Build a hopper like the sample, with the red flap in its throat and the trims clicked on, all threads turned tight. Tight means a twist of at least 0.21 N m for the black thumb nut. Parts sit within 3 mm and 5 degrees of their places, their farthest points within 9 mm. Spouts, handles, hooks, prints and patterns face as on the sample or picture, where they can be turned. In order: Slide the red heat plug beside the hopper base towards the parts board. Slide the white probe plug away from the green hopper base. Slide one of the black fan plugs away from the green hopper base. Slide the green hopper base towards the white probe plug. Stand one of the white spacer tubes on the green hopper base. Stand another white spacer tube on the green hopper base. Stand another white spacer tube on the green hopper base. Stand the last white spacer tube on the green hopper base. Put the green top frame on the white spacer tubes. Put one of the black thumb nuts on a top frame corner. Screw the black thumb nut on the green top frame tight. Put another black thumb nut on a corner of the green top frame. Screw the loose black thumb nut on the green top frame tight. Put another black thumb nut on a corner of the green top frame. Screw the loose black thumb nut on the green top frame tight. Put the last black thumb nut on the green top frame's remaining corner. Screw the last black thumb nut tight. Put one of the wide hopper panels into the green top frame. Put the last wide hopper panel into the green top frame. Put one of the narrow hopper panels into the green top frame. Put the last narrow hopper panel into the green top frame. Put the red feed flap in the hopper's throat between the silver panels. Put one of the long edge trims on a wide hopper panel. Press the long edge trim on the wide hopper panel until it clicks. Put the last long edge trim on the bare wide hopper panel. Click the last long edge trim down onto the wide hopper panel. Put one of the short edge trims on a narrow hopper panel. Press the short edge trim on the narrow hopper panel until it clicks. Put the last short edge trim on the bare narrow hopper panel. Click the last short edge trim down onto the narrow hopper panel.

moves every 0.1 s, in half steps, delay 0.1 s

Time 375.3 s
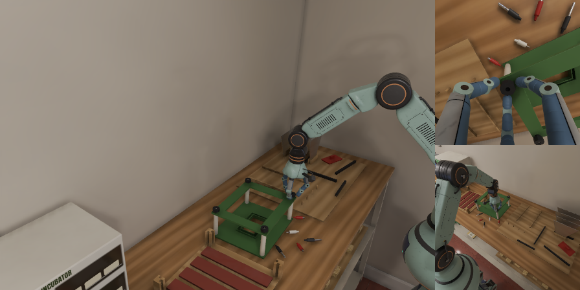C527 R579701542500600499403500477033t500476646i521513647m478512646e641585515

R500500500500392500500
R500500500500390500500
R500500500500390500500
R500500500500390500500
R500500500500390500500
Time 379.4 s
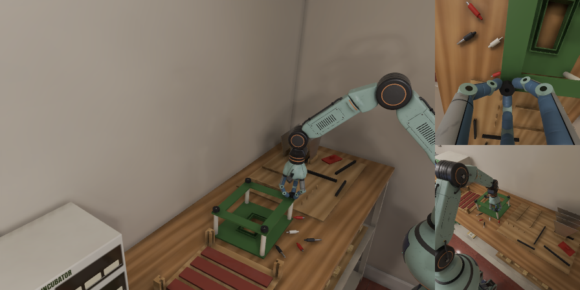C527 R579702542500600499461501592022t500481646i516508646m483509646e641586515

R499500502500610500500
R499500502500608500500
R499500502500610500500
R500500500500610500500
R500500500500610500500t501511495
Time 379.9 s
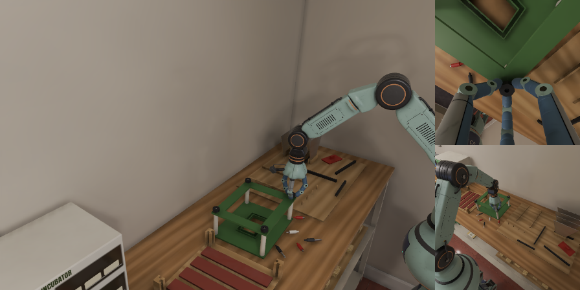C527 R579702542500600499559501581022t500481646i516509646m483509646e641586516

R500500500500608500500
R500500500500610500500
R500500500500610500500
R499500502500600500500
R497500501500562500500
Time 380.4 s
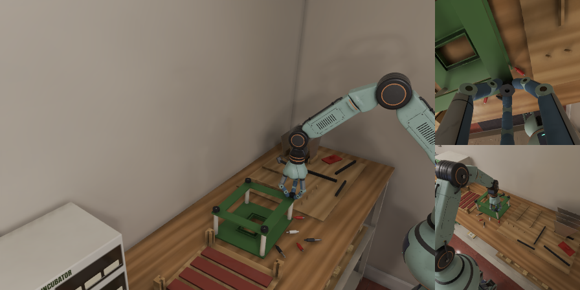C527 R579702542500600499600500493022t500482646i516509646m482510646e641585516

R498500499500522500500
Ri487491493
hold
Rt500508497i490493495m509494496
Rt500503499i496498499m503498499
Rt500499500i501501500m499501500
Rt500497500i502502500m497501500
Rt500496500i503502500m497502500
hold
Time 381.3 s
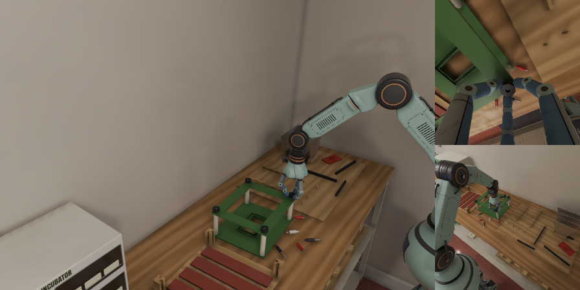C527 R579702542500600499599500483027t500480646i518511647m480512646e641585516

Ri502501500m499500500
Rt500498500i502501499
R502500501500494500500
R502500501500456500500
R500500500500414500500t500499500i501500500
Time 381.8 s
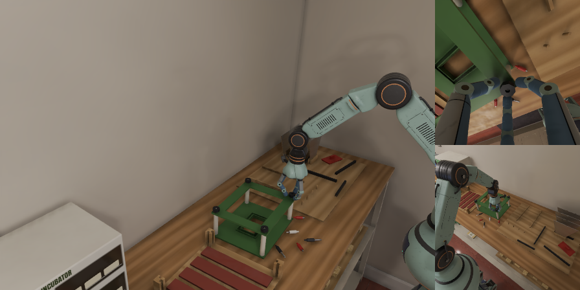C527 R579702542500600499600500497033t500476646i521513646m479512647e641585516

R500500500500394500500m500501500
R500500500502390501500
R500500500502390501500
R500500500500390500500
R500500500500392500500
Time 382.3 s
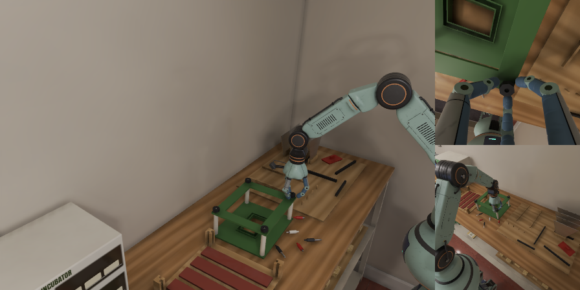C527 R579702542500600499554501584033t500475646i521512646m479513647e641585515

R500500500500392500500
R500500500500390500500
R500500500500390500500
R500500500500392500500
R500500500500390500500
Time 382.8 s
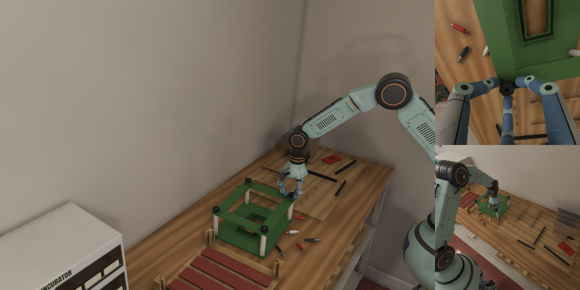C527 R579702542500600499455501590034t500475646i521512646m479513647e641585516

R500500500500392500500
R500500500501392498500
R500500500501390498500
R500500500500392500500
R500500500500390500500
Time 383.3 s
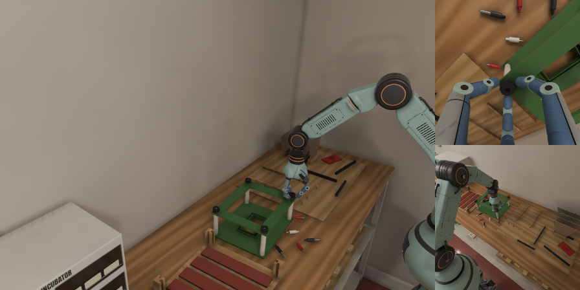C527 R579702542500600499400500508034t500475646i521512646m479513647e641585515

R500500500500390500500
R500500500500390500500
R500500500500392500500
R500500500500392500500
R500500500500390500500
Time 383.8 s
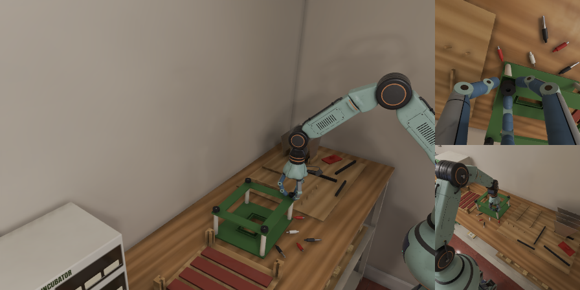C527 R579702542500600500442500418034t500475646i521512646m479513647e641585515

R500500500500392500500
R500500500500390500500
R500500500500390500500
R500500500500390500500
R500500500500392500500
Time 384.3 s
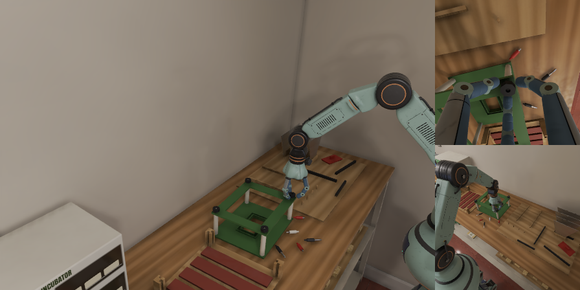C527 R579702542500600499541499409034t500475646i521512646m479513647e641585515

R500500500500398500500
R500500500500436500500
hold
hold
hold
